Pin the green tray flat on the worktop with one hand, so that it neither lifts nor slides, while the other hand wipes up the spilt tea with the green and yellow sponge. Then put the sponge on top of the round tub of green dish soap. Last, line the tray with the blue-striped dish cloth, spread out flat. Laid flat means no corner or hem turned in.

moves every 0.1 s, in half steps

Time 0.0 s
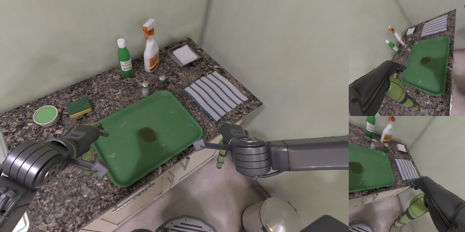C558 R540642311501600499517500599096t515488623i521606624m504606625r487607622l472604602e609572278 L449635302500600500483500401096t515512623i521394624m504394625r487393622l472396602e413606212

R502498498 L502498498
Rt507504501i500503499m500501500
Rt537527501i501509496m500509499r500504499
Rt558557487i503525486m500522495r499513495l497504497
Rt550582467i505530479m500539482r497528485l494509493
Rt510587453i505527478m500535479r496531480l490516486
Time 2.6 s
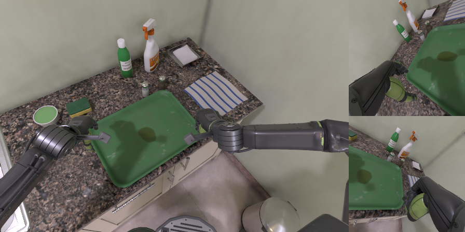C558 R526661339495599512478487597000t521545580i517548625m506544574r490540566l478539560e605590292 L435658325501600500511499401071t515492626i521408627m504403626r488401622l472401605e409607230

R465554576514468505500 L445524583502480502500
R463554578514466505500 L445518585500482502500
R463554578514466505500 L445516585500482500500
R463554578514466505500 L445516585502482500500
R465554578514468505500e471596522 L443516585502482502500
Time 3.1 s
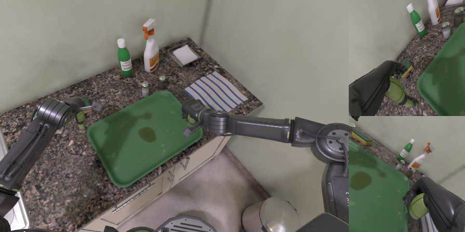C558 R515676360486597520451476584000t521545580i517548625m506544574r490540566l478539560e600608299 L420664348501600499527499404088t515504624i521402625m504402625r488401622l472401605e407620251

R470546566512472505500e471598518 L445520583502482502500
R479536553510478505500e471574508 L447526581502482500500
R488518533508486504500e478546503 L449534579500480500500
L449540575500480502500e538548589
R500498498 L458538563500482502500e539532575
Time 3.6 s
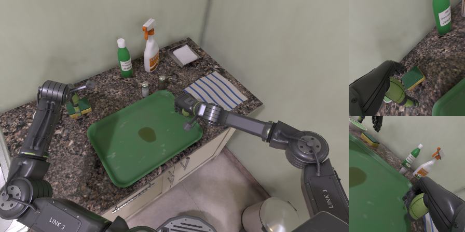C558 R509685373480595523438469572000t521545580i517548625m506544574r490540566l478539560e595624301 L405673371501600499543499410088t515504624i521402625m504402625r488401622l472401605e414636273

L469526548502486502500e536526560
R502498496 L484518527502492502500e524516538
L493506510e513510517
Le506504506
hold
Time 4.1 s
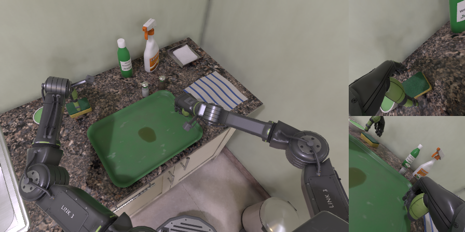C558 R509685373480595523438469572000t521545580i517548625m506544574r490540566l478539560e595624301 L400678379500600500549500413088t515504624i521402625m504402625r488401622l472401605e419639281

hold
hold
hold
R504496494 L504494496
R504496492 L504492494
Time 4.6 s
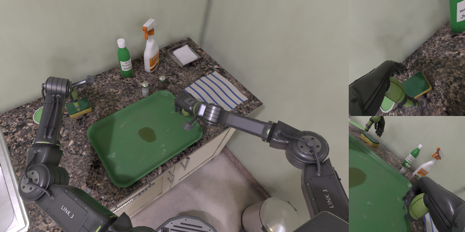C558 R509685372480595523438469572000t521545580i517548625m506544574r490540566l478539560e595624301 L400677379500600500549500413088t515504624i521402625m504402625r488401622l472401605e418639281

hold
L502496496
hold
L502498498
R500508496e494518502 L502510498
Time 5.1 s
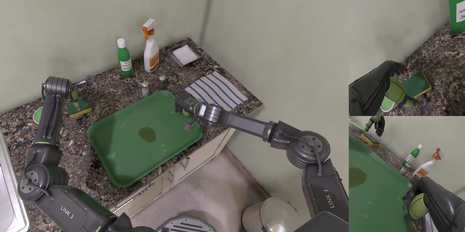C558 R510684372480595523438469572000t521545580i517548625m506544574r490540566l478539560e595623301 L400677378500600500549500413088t515504624i521402625m504402625r488401622l472401605e418639281

R500520496e496536500 L500528496e502506504
R500524496e496540500 L500540496e502512500
R502518496e496528500 L498544496
R502510496e496524500 L500542496
R502502496e496516500 L500534496t500497500i500503500m500503500r500503500l501501501
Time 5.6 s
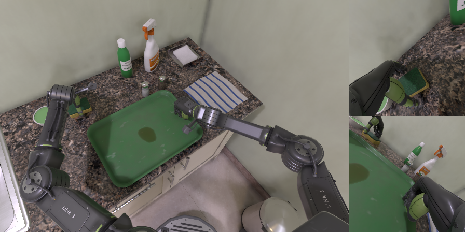C558 R509689372480595523438469572000t521545580i517548625m506544574r490540566l478539560e596631301 L400688378500600500549500413088t515504624i521402625m504402625r488401622l472401605e418642280

R502502496e498516498 L502522496t500495501m500501500l501503501
R502500496500500500500e498516498 L502508496t500497500m500502500l500501500
R502502496e494516500 Lt500498500i500501500r500504500l500503501
Re494514500 Lt500493501i500503501m500502500r500505500l499502501
R502500496 Lt500496500i500505500m500505500r500505500l499502501
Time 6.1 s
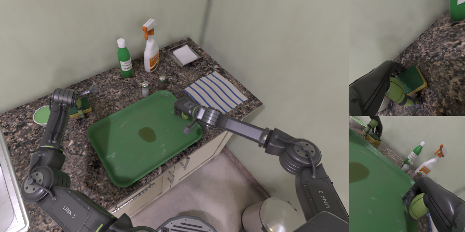C558 R509690372480595523438469572000t521545580i517548625m506544574r490540566l478539560e596635301 L400691378500600500549500413079t515499625i521405626m504404625r488407622l473408608e419643280

R502502496e494516500 Lr500505500l500503501
Re496520498 Lm500505500r500505500l500503501
R502502498 Lt500498500i500504500m500505500r500505500l500505501
Re494516498 Lt500497500i500505500m500505500r500505500
R502500496 Lt500493500i500505500m500505500r500505500l500504500
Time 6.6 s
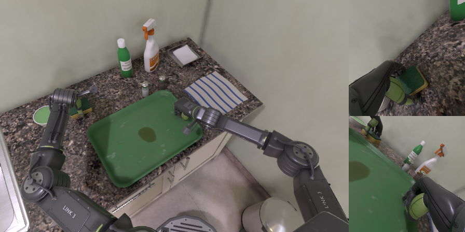C558 R509691372480595523438469572000t521545580i517548625m506544574r490540566l478539560e597639300 L400691378500600500549500413067t515495625i521413625m504412625r488415622l472414610e418643280

Lt500492500i500505500m500505500r500504500l500503499
R502500496 Lt500497500i500505500m500505500r500503500
Lt499497500i500505500m500505500r500505500l500504500
Li500505500m500505500
Li500505500m500505500
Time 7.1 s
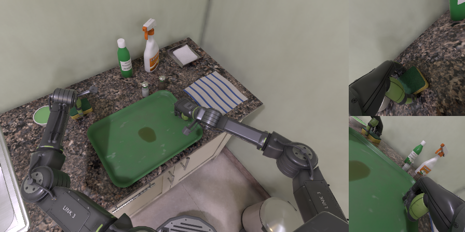C558 R509692372480595523438469572000t521545580i517548625m506544574r490540566l478539560e597640300 L400691378500600500549500413058t515492625i521418625m504419626r488420622l472419609e419643280

hold
hold
hold
Lt500499500r500506500l500504500
Lt501492499i500505499m500503499
